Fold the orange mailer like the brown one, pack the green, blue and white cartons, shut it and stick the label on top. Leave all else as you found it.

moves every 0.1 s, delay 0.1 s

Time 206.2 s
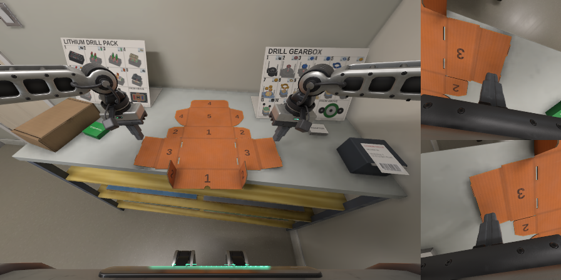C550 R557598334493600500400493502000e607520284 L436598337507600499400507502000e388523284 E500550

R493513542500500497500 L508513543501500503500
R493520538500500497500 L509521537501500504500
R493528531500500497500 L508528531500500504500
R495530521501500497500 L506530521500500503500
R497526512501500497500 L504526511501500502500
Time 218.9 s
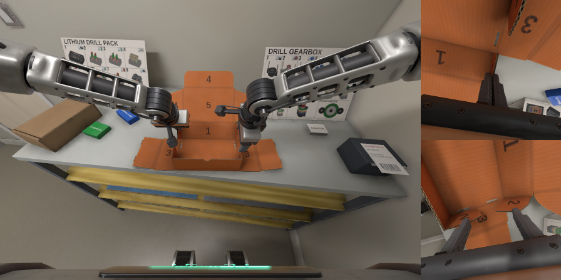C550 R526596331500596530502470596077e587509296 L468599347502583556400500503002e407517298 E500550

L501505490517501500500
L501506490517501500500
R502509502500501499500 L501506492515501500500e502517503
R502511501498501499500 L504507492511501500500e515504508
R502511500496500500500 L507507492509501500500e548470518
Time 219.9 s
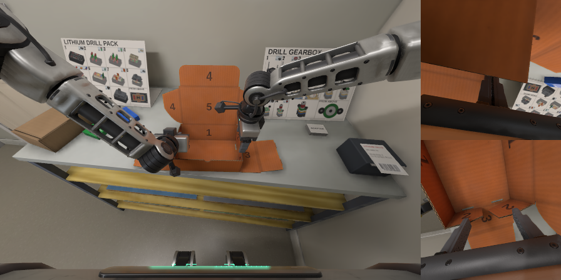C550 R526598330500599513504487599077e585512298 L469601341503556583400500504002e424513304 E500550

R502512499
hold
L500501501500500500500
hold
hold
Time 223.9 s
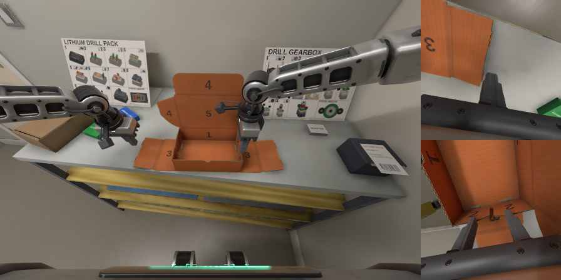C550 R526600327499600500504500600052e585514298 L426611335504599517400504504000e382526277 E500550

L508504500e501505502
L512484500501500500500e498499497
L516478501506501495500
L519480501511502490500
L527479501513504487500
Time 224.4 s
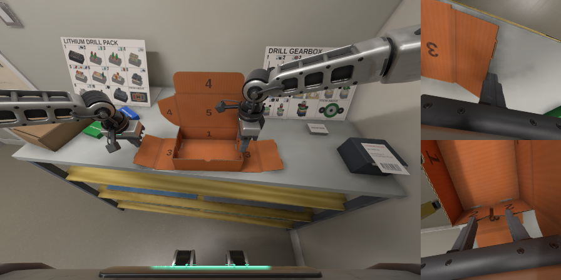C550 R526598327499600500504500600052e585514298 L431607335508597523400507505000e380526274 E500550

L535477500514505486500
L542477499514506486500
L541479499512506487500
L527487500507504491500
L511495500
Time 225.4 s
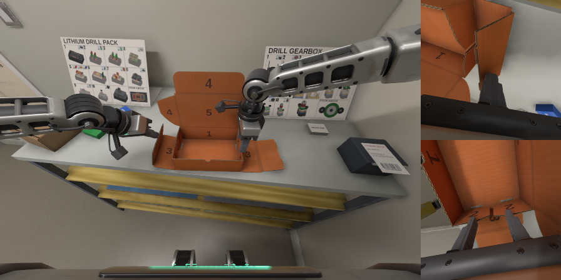C550 R526599327500600500504500600052e585514298 L453595336540580545408533522028e377529270 E500550

L533503503502503496520
L531502500500498504500
L529502498500493511500
L526502497500491515500
L521504497500490516500
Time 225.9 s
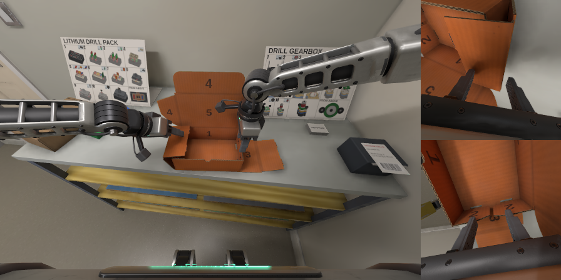C550 R526599327500600500504500600052e585514298 L469596336536580549407529521060e388531285 E500550

L512509497500490516500
L504515498500490515500e534500527
L497518499500492513500
L493519500500495510500
L490518501500497505500
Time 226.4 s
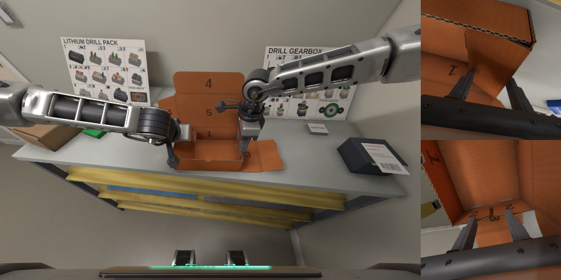C550 R526599327499600500504500600052e585514298 L473602334505585553400503505060e403532297 E500550

L489516501
L492509501
hold
hold
L500502501
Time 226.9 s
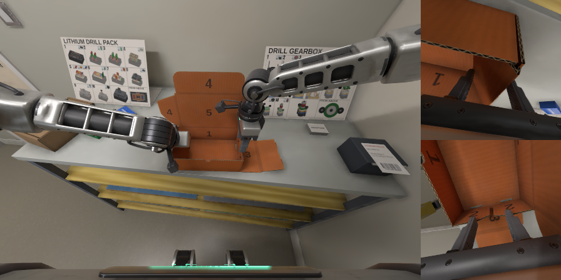C550 R526599327499600500504500600052e585514298 L469606334502585553400500503060e401534296 E500550

L499502501499500501460
L498505501500500501460
L495508502500500500471
L495508502500500500500
L499508502
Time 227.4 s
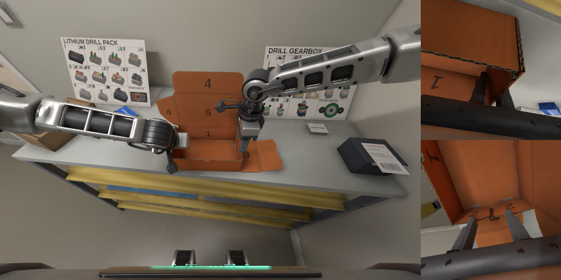C550 R526599327499600500504500600052e585514298 L468608334503585553400501504015e401535295 E500550

L499514502
L499519501
L499521501
L499523501
L499522501
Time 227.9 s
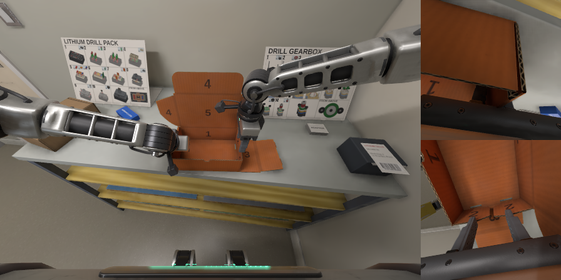C550 R526599327499600501504499600052e585514299 L468612335502585553400500504015e402537296 E500550

hold
hold
L498520501500500500494
L498518501
L498516501
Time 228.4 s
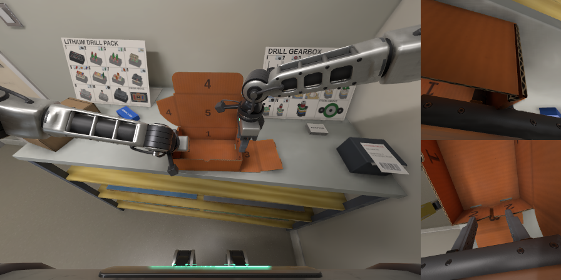C550 R526599327499600501504500600052e585514299 L468612335502585553400500503013e401537296 E500550

L498514501
L499508501
L500502501
L501501501
hold
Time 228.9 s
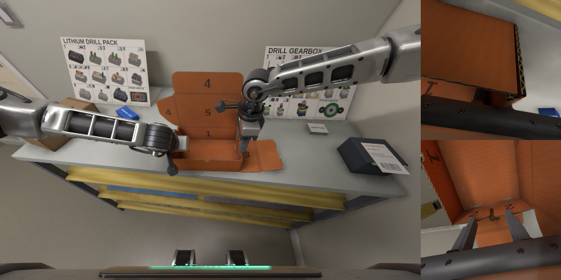C550 R526598327499600500504500600052e585514298 L468612334502585552400500502011e401537296 E500550

L500507502
L500513501
L499516501
L499519501
hold
L499520501
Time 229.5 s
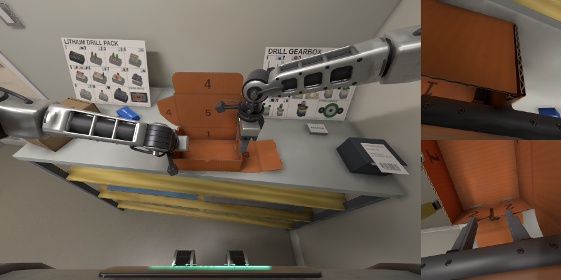C550 R526599327499600501504500600052e585514299 L468612335502585552400500503011e401537296 E500550

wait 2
L500511501
L500503501
L501500501
hold
L500507502
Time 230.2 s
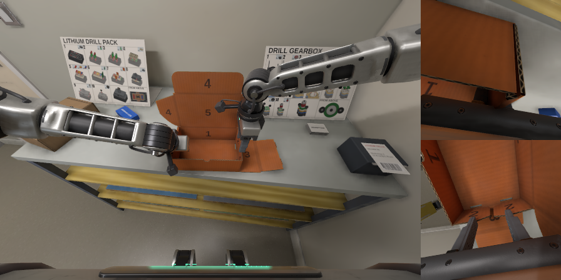C550 R526598327499600500504500600052e585514298 L468612334502586552400500503011e401537295 E500550

L500515502
L499520501
L498524501
hold
L498525501
hold
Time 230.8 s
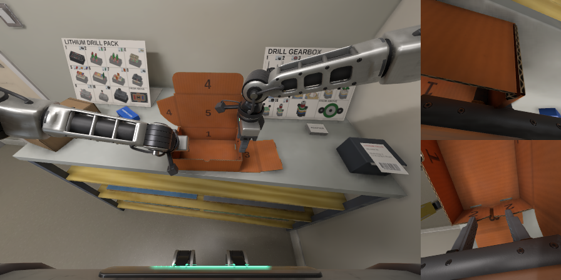C550 R526599327499600501504499600052e585514299 L468612335502586552400500503011e401537296 E500550

hold
L498514501501500502500
L498504501501499504500
L498500501502499504500
L499499502502498504500
hold
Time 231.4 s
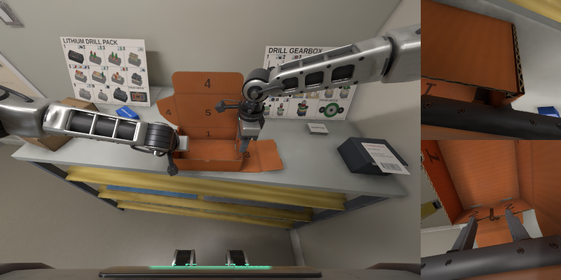C550 R526598327499600500504500600052e585514298 L467612334499586551400497503010e402537296 E500550

L499502503
L498509503
L498515503
L497519503
L497522503
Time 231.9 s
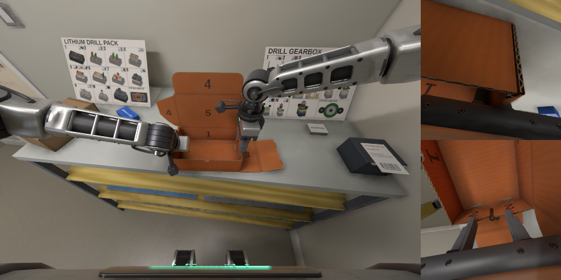C550 R526599327499600500504500600052e585514299 L467612335499586552400498503011e402537297 E500550

L497523503
hold
hold
hold
hold
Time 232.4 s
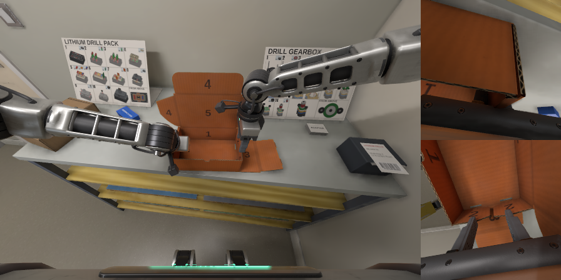C550 R526599327499600501504500600052e585514299 L467613335499586552400498503010e402538297 E500550

hold
hold
R503494496499499499460 L498514502501499501500e504504502
R505478494499497499460 L499506501500500501500
R509474497501491499460 L499504501
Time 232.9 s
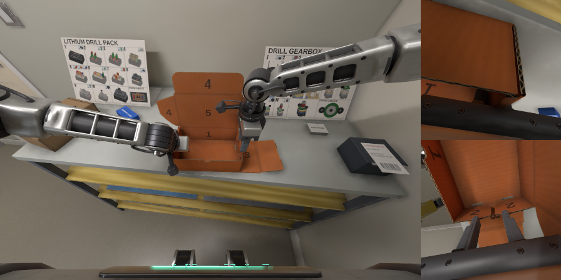C550 R527595325500600500502500600012e587512297 L467612334500586550400498503010e402536296 E500550

R514483496501484499500
R518492497502481499500 L499503502502499501500
R519496497502481499500
R518497497502481498500
R518497498502481498500
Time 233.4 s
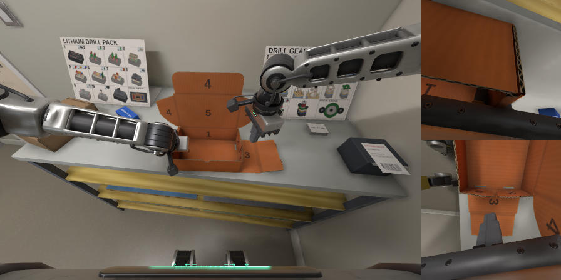C550 R535589323502600504470497595000e595509291 L467613334500586550400499503010e402536296 E500550

R518498499502481498500
R518499499501481499500
R517499500501481499500
R517500501502481498500e513499488
R517500502502481498500e512499488
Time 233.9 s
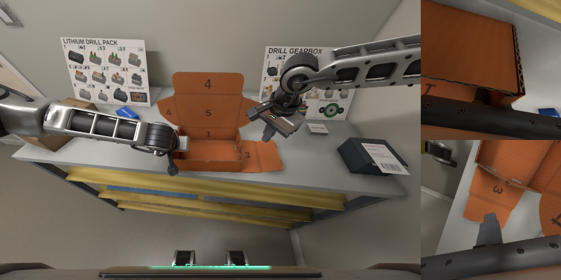C550 R545588322502600508439495579000e603510284 L467612334500586550400499503010e402536296 E500550

R517501503502482499500e513502488
R518501504502482499500
R517502505502481498500
R517503507502481498500
R517504507502481499500
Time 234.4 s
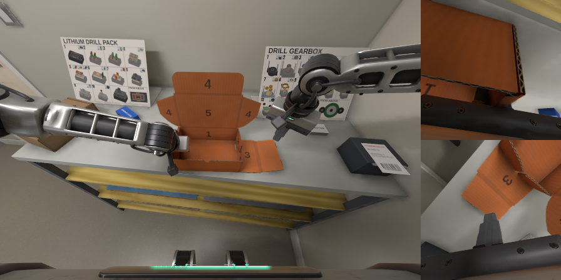C550 R554588325502599512415495553000e609512278 L467613334500586550400499503010e402536296 E500550

R517504507502481499500
R517503508502481498500
R517504508502481498500
R517506507502481499500
R517513507502481499500
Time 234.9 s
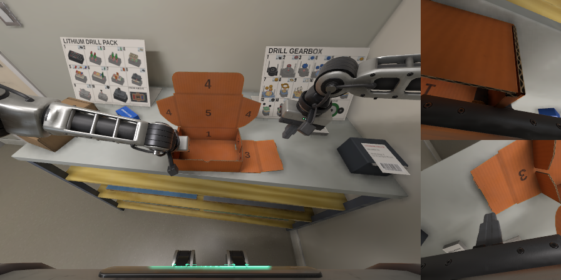C550 R563590328499599516402495520000e615516272 L467613334500586550400499503010e402536296 E500550

R515522507502483499500
R508537505501489499500e501518503
R502548502
R498547501
R496535501
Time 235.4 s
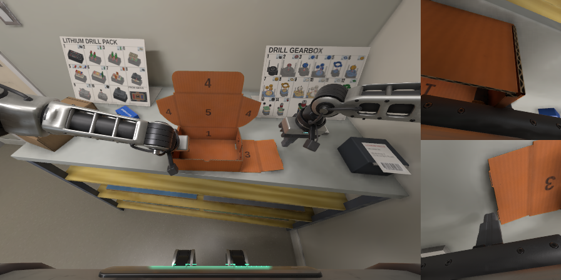C550 R567609330497598517400496503000e615524274 L467612334500586550400499503010e402536296 E500550

R492511500
R487488500501500501500
R484479501506498505500
R481480500511497509500
R473480500514496512500
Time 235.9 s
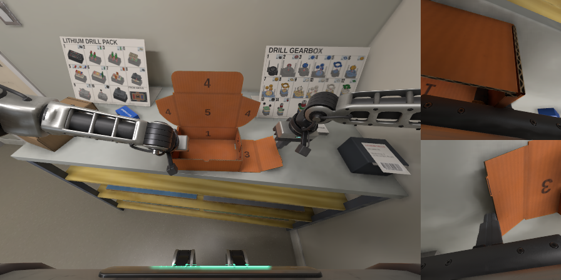C550 R562606331492596526400491501000e616524273 L467612334500586550400499503010e402536296 E500550

R464477500515495514500
R458477500514494514500
R460478501513494512500e502500498
R474486501508496508500e498499502
R490495500
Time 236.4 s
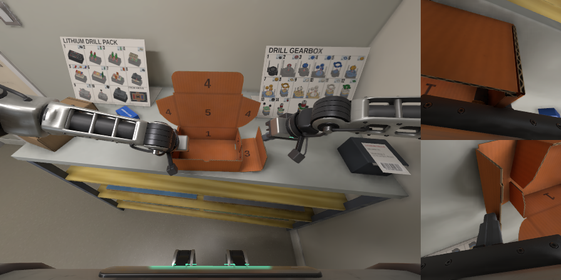C550 R544595331470584545405472489000e618525270 L467612334500586550400499503010e402536296 E500550

hold
R499500500
hold
R498500501501500501540
R488500505504497506540
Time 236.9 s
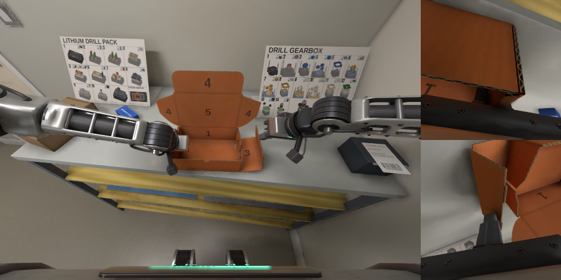C550 R543595331469583546405471488009e618525269 L467612334500586550400499503010e402536296 E500550

R476501507507495510540
R469502505506496509521
R467503503502498504500
R468502501500502496500
R471501499499506489500
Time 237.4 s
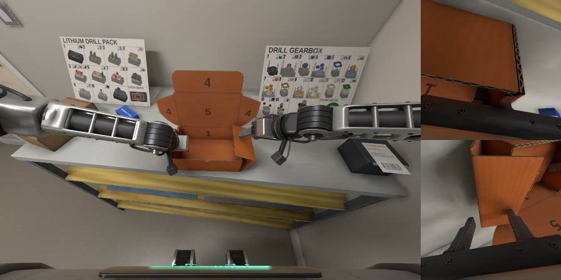C550 R528595334461577550408464482060e612529278 L467612334500586550400499503010e402536296 E500550

R475501498499509486500
R479504497499510484500
R488509497499510484500
R496514497499509484500e460498526
R503518498500508487500
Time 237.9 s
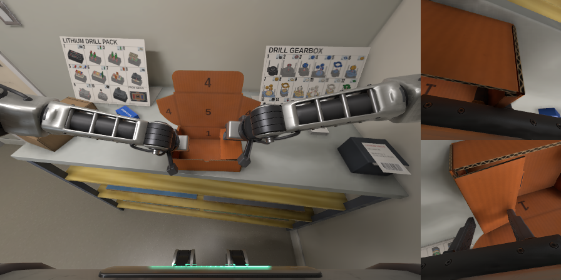C550 R520599332492584553400491500060e592528296 L467612334500586550400499503010e402536296 E500550

R506519499500505491500
R510518500499503495500
R512515500
R509509500
hold
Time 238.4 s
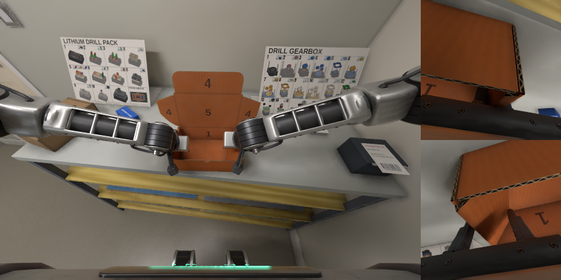C550 R524606332503585553400500505060e589532298 L467613334500586550400499503010e402536296 E500550

hold
hold
R503505500500500499460
R505508500500501498460
R505509501500502497468
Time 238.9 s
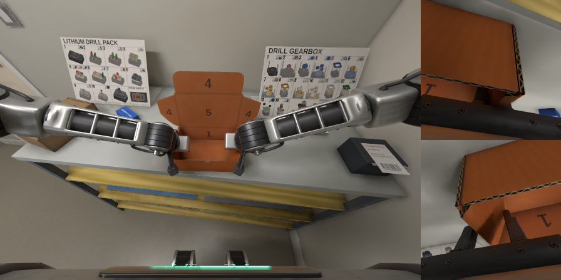C550 R524608331503585553400500505022e588533298 L468613334501586550400499503010e402536296 E500550

R505508502500503496500 L496504501
R503513501500502496500
R502519501
R502521501
R502522500
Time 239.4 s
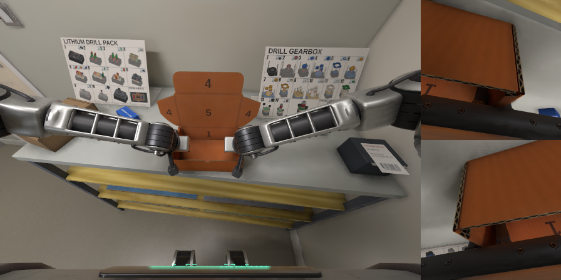C550 R525612332507585553400504507015e587535300 L468613334500586550400499502010e402537297 E500550

R502522500
hold
hold
R503519501502501498500
hold
hold
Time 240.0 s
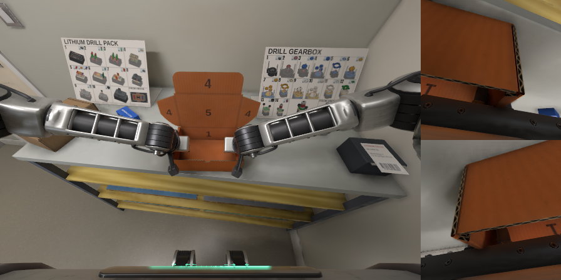C550 R525613332507586551400504507015e587535300 L468613334500586550400499502010e402537297 E500550

R502517502502501499493
R502516502
R502514502503500498494
R501511502
R501506502
R501500502
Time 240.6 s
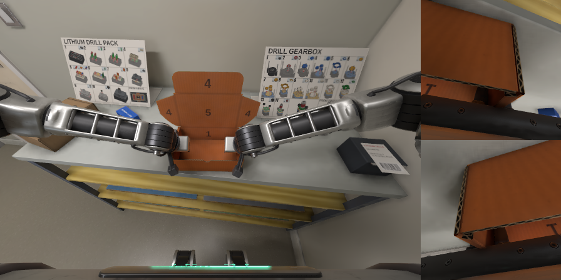C550 R525613332506586550400503507011e587535299 L467613334500586550400499502010e402536296 E500550

R500498502
hold
R501504502
R501512502
R502516501502501498500
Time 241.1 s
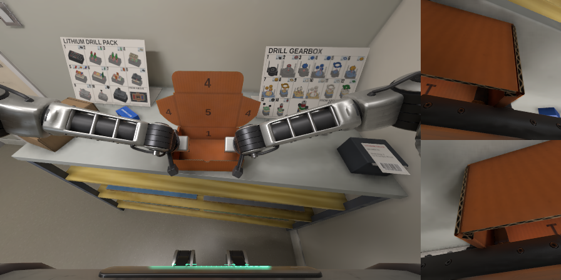C550 R525612332506586551400503507011e587535299 L467612334500586551400499503010e402536296 E500550

R503520501
R503520501
hold
hold
R502510501
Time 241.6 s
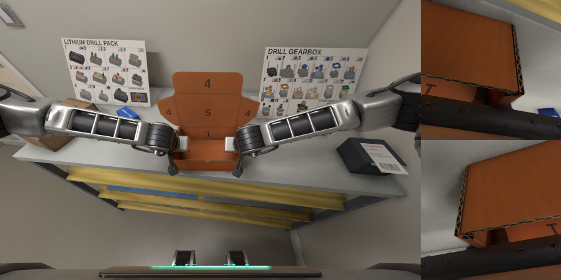C550 R525613332505586551400502507011e587535299 L467613334500586550400499502010e402537297 E500550

R501500501
R501497501
hold
hold
R500500502
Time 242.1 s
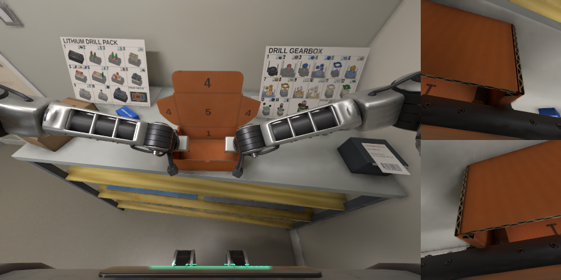C550 R525612331506586551400503507011e587535299 L468612334501586551400499503010e402536296 E500550

R501507501
R502514501
R503517501
R503521501
R504521501
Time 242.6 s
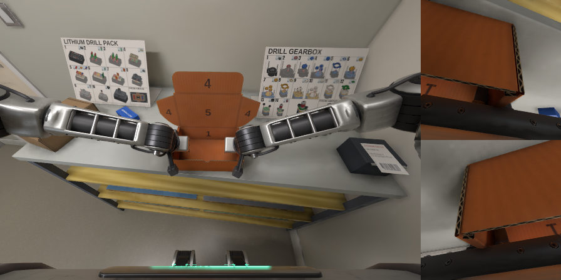C550 R525613332505586551400502506011e588535299 L467613334500586550400499502010e402537297 E500550

hold
hold
R500502502500500500500 L500502502500500500500
hold
hold
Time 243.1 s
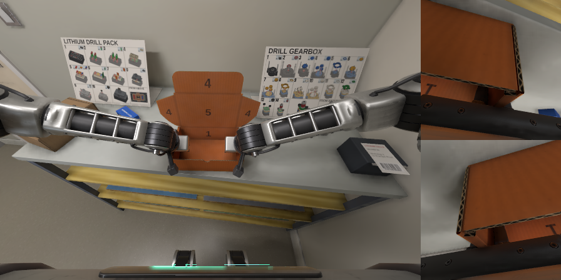C550 R525613332503587549400501506010e588535298 L467612334501587550400499503010e402536295 E500550

hold
hold
R500500500500500500500 L500500500500500500500
hold
R500500501 L500500501
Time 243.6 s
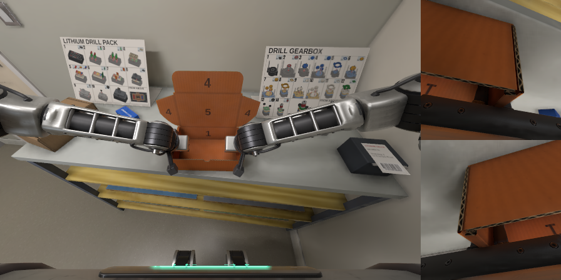C550 R525613331503587549400500505010e589535298 L467612334501587550400500503010e402536295 E500550

hold
hold
R500500500500500499540 L500500500500500500540
R500500500500500499540 L500500500500500500540
R500500500500500499540 L500501500500500500540
R500502500500500500540 L500502500500500500519
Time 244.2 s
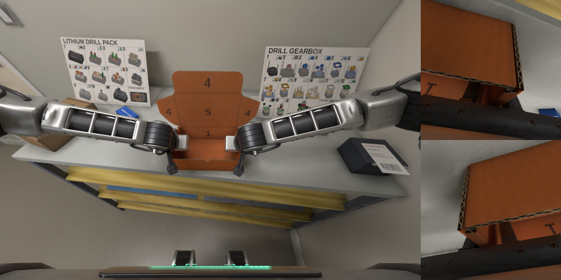C550 R525612332503587549400501505050e588534298 L467612334501587550400500503050e401536295 E500550

R500502500501500500534
hold
hold
R500502500
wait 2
R502494499 L499484500502499503500
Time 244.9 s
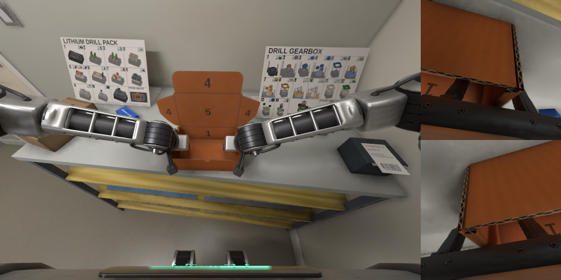C550 R525612332503587549400501505086e588535298 L467612334501587550400500503068e401536295 E500550

R505484498500501500500 L498466499
R512467495 L492452496502498501500
R521458490 L481452492501495500500
R536468486 L462469489500489500500
R551486485499501500500 L446490490499484500500
